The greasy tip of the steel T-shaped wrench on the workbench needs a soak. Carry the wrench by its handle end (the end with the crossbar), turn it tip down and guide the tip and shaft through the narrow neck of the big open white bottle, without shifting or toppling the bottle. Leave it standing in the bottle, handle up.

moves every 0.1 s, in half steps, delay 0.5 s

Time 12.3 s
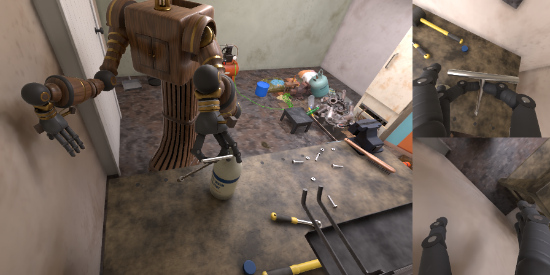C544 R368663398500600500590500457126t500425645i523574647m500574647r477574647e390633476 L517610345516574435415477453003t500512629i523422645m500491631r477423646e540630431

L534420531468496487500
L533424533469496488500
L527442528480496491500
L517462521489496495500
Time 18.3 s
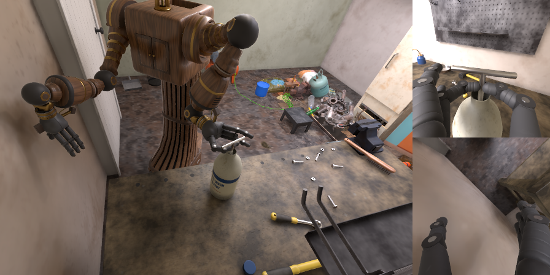C544 R368663399500600500590500457126t500425645i523574647m500574647r477574647e390633476 L536630374564502423423500436002t500511628i523423645m500492630r477423646e534550425

Lt500517501i500486492m500482501r500481489
L502498501i500484490r500484489
Li500488492r500490492
Li500491493r500493494
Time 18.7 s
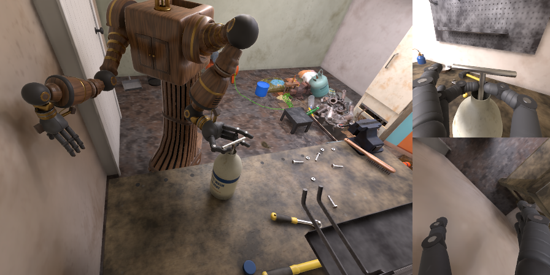C544 R368663398500600500590500457126t500425645i523574647m500574647r477574647e390633476 L536630374564503423423500436009t500515628i523422645m500488630r477422645e534551425

Li500492494r500493494
hold
Lr500494495
L498498503
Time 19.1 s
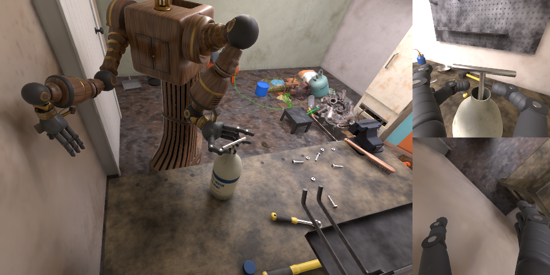C544 R368663398500600500590500457126t500425645i523574647m500574647r477574647e390633476 L536630374564502423423500436041t500530628i523404634m500471631r477406636e534551425

L493498510500502500500
L485500521500506500500
L477500537500510500500r500499499
L471498545500512500500
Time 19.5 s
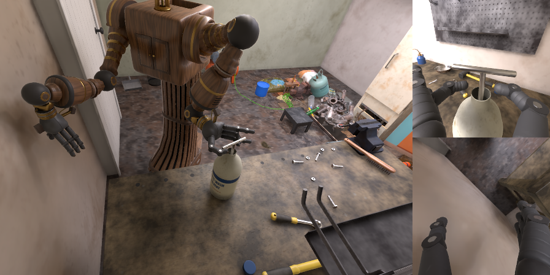C544 R368663398500600500590500457126t500425645i523574647m500574647r477574647e390633476 L536630374564502423423500436044t500532629i523397629m500470631r477402633e534551425

L467498548500514500500
L468500546500514500500r500499499
L477500537500510500500r500498498
L486498524498506499500
